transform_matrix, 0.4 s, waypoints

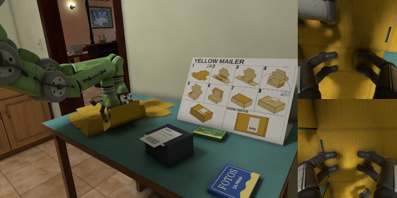R 490 -2 0, 1 0 -100, 6 100 0, 43, tips 18 -30 130, 18 29 130, -18 29 130, -18 -29 130. L 602 71 12, -1 -13 -99, 7 99 -13, 43, tips 18 29 130, 18 -30 130, -18 -30 130, -18 30 130. Base. Camera 39 -821 388, 61 73 -29, 75 -66 -8
right matrix: -0.998 0.064 0.006 0.490 0.064 0.998 0.002 -0.002 -0.006 0.002 -1.000 0.000; gripper: 0.043; thumb: 0.018 -0.030 0.130; index: 0.018 0.029 0.130; middle: -0.018 0.029 0.130; ring: -0.018 -0.029 0.130
left matrix: -0.998 0.068 -0.009 0.602 0.069 0.989 -0.133 0.071 -0.001 -0.133 -0.991 0.012; gripper: 0.043; thumb: 0.018 0.029 0.130; index: 0.018 -0.030 0.130; middle: -0.018 -0.030 0.130; ring: -0.018 0.030 0.130
base: 0.000 0.000 0.000

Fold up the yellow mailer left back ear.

right matrix: -0.998 0.064 -0.003 0.488 0.064 0.998 -0.002 -0.004 0.003 -0.002 -1.000 -0.007; gripper: 0.047; thumb: 0.018 -0.032 0.131; index: 0.018 0.032 0.133; middle: -0.018 0.033 0.132; ring: -0.018 -0.031 0.132
left matrix: -0.998 0.067 -0.011 0.602 0.067 0.989 -0.134 0.074 0.002 -0.135 -0.991 0.016; gripper: 0.044; thumb: 0.018 0.030 0.131; index: 0.018 -0.031 0.131; ring: -0.018 0.030 0.131
